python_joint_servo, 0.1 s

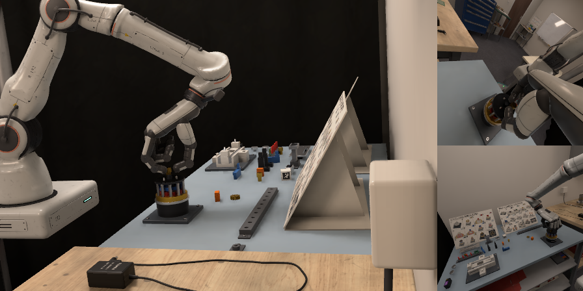R joints -13 24 98 -49 119 128, 475 42 112, -4 -2 -100, -89 -46 5, 4, tips 25 48 154, 26 85 157, 9 62 106, -14 57 94, -30 56 84. Torso joints 506. Base. Camera 948 -1182 424, -26 95 -19, 96 25 -9
arm.servo_j([-0.235, 0.419, 1.715, -0.860, 2.075, 2.230])
arm.gripper.move(0.004)
arm.move_thumb(0.025, 0.048, 0.154)
arm.move_index(0.026, 0.085, 0.157)
arm.move_middle(0.009, 0.062, 0.106)
arm.move_ring(-0.014, 0.057, 0.094)
arm.move_little(-0.030, 0.056, 0.084)
torso.move(0.506)
base.move(0.000, 0.000, 0.000)

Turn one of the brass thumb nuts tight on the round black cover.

arm.servo_j([-0.271, 0.430, 1.701, -0.844, 2.082, 2.258])
arm.move_thumb(0.024, 0.048, 0.154)
arm.move_index(0.025, 0.086, 0.157)
arm.move_middle(0.008, 0.062, 0.105)
base.move(0.000, 0.000, -0.001)
